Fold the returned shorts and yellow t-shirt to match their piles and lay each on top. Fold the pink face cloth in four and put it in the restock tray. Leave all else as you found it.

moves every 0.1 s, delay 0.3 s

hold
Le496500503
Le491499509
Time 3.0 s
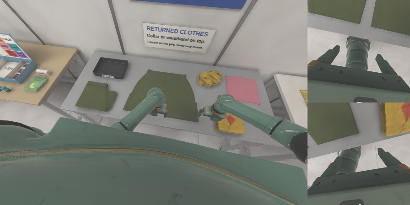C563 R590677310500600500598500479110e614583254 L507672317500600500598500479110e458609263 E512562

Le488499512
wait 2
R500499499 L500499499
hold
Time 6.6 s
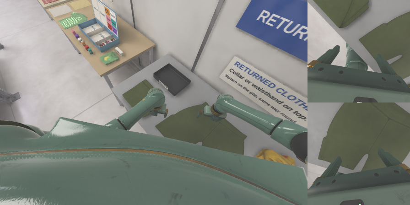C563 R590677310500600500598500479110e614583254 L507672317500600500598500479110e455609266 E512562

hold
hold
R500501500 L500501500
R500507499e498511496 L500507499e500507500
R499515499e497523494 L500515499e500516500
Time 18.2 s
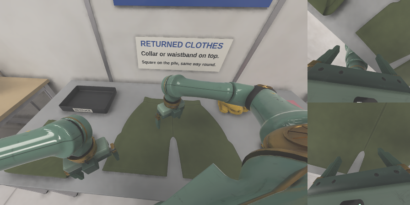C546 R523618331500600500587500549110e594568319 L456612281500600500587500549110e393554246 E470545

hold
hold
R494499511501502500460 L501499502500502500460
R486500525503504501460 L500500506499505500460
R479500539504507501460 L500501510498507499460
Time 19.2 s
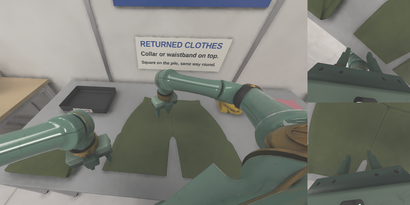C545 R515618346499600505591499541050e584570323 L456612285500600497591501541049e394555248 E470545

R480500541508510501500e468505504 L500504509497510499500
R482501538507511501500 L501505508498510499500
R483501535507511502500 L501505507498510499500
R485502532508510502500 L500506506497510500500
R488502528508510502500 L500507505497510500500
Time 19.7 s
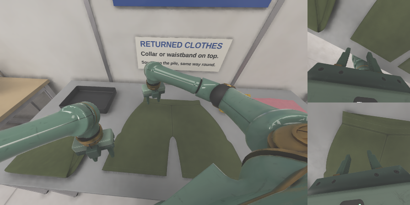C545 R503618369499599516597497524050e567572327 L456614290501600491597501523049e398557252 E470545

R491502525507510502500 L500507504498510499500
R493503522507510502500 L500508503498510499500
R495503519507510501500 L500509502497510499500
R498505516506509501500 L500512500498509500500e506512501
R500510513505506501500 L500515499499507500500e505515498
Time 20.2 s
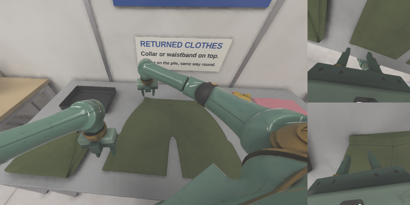C545 R496620385501597526600498505050e554571328 L457618294500599486600501505049e402560254 E470545

R500521509503503501500 L501524499e506520496
R501530507 L501532500
R501531504 L500532499500500500500
R500524502 L500524499
R500513500501500500500 L500513499
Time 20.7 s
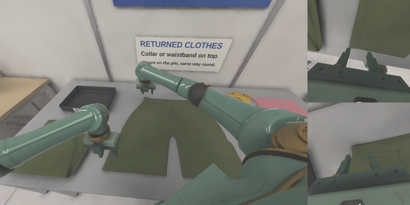C545 R495627394503594534600500491050e546573327 L457627294498599483600500491049e406569253 E470545

hold
L500500500
hold
hold
hold
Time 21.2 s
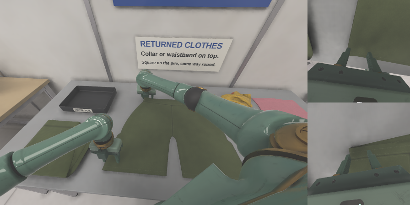C545 R495635394503594534600500491050e544574326 L456636294498598483600500491049e407573252 E470545

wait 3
R501503500 L501502499
R502506501 L501506499
R502508501 L500508500
R501508502 L500508500
R501508501 L500508500
R501507501 L501507500
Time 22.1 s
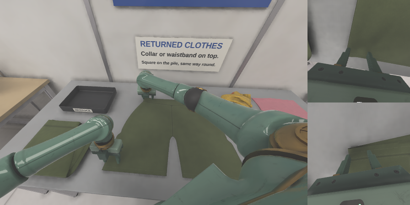C545 R495637395503594534600500491050e544575325 L457638294498598483600500491049e407574252 E470545

L501504500
R501501500
hold
hold
R500500500 L500500499
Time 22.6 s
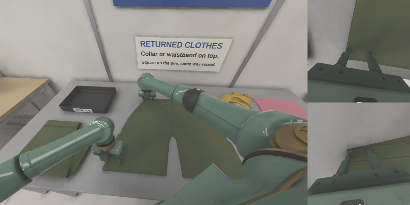C545 R496641396503594534600500491050e543576325 L457641294498598483600500491049e409576251 E470545

L500501499
R500501501 L500502499
R500502501 L500502499
R500502501 L500503499
R500502500
R500502500
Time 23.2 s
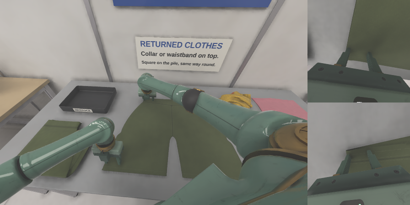C545 R496641396503594534600500491050e542576325 L457642294498599483600500491049e409577251 E470545

R500503501
hold
hold
hold
hold
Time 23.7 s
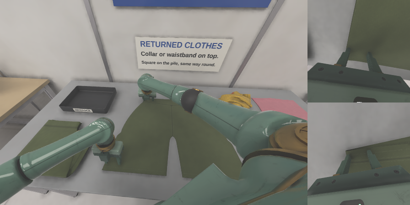C545 R496642397503594534600500491050e541575325 L457642295498599483600500491049e409577251 E470545

R500502500500500500490 L500502499499500500490
R500503500500500500490 L500502499499500500490
R501503500500500500490 L500503499499500500490
R501502500500500500490 L500502499500500500490
R501503500500500500490 L500502499500500500490
R501503500500500500490 L499503499499500500490
R501503500500500500490 L499502499499500500490
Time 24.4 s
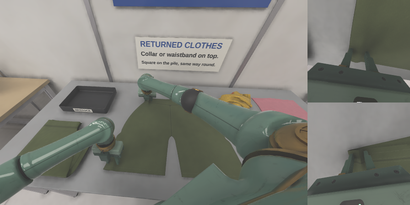C545 R496642397503594534600500491030e541576325 L457642295498599483600500491035e409577252 E470545

R501503500499500500490 L499502499500500500490
R501503500499500500493 L500503499500500500492
R500503500500500500494 L500503499499500500494
R500502500500500500495 L499502499499500500494
R500503500 L499502499499500500495
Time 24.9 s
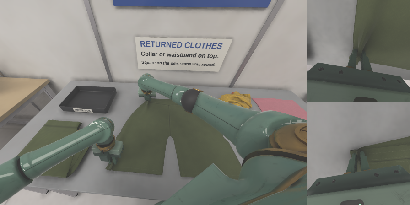C545 R496642397502594534600501491011e541576325 L457642295499599483600500491012e409577251 E470545

L499503499500500501495
hold
R500503500500500500490
L499502499499500500500
hold
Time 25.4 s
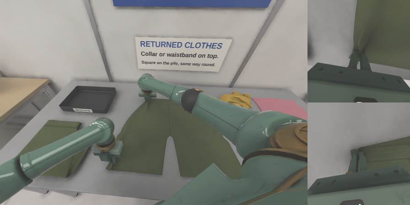C545 R496642397502594534600501492005e541576325 L457642295499599483600500491009e409577252 E470545

L499503499
hold
L499503499
R500502500
L499503499499500500490
R500503500
L499502499
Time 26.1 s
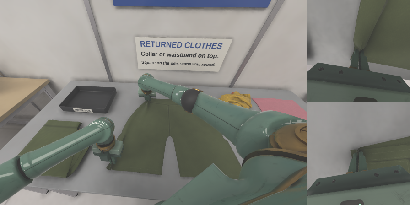C545 R496642397502594534600500492005e541576325 L457642295499599483600500491004e409577252 E470545

hold
L499503499
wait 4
R501500500 L500497499
R501497500 L501490499500500501500
R502492500 L504481499
R503488500500500499500 L506475499
R504486500 L508473499
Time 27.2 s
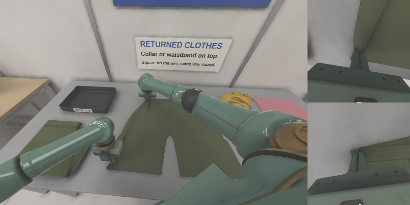C545 R496642397502594534600501492005e541576325 L457641294499598483600500491003e409576252 E470545

R504486500 L509473499
R505486499 L510473499
R506486499500500501500 L511474499
R506486499 L512475499
R506487500500500502500 L513476499
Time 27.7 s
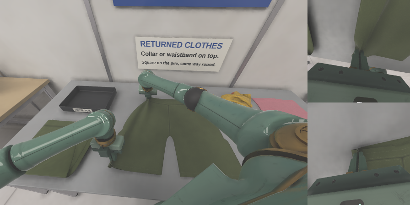C545 R498636396503594534600500492004e546574326 L461628294498599483600500491003e408566256 E470545

R507487500 L514476499
R508487499500499502500 L515476499e508485509
R509487499500499502500 L517476499e510485510
R510487499501499502500 L518477498e510484510
R510488499500500502500 L519477498e512483511
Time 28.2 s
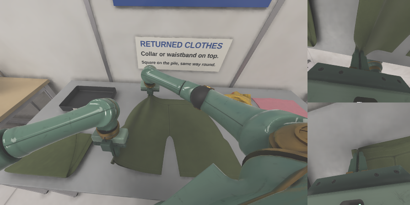C545 R500629396501594534600502492004e551574327 L467616294498599483600500492003e410559260 E470545

R511487499500500502500 L520477499
R511487499500499502500 L520479499
R512488499 L520481498
R510491499500499501500 L517485498
R507493499500500501500 L513488498
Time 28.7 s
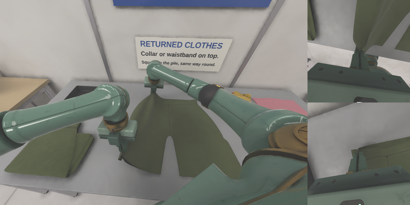C545 R505623396497594534600506493004e560573327 L476604293498599483600501491003e415550265 E470545

R504496499500500501500 L507494499
hold
L500500499
hold
hold
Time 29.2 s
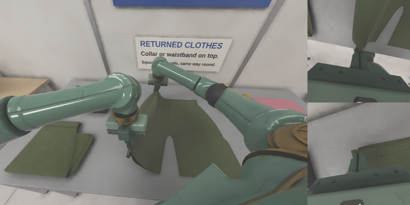C545 R510618395495594535600508494004e565572327 L484597293498599483600500491003e421544269 E470545

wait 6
B499499500
B496495500
B491488500
B486480500
B481473500
B477468500
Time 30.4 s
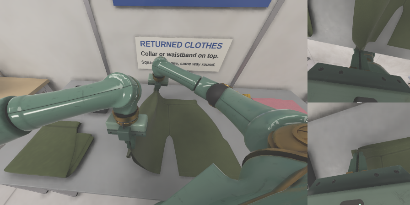C545 R510618395495594534600508494004e567572327 L484597292498598483600500491003e423544268 E470545

B475466500
B474465499
B475465499
B477468500
B480472500
